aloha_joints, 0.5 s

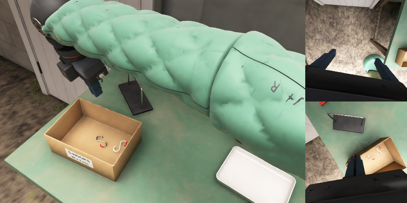R joints 112 6 -99 98 -81 83 -86, 674 225 115, 20 -5 -98, -8 -100 4, 3. L joints 150 73 -130 99 108 -105 23, 649 606 273, 0 0 -100, 0 -100 0, 110. Torso joints 444. Camera 419 -162 545, 53 44 -72, 66 -75 3
[2.614, 1.272, -2.262, 1.725, 1.881, -1.841, 0.393, 1.00, 1.960, 0.106, -1.736, 1.710, -1.416, 1.452, -1.493, 0.02, 0.444]

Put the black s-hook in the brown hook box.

[2.614, 1.271, -2.262, 1.724, 1.881, -1.842, 0.393, 1.00, 1.888, 0.151, -1.683, 1.794, -1.292, 1.443, -1.671, 0.00, 0.444]
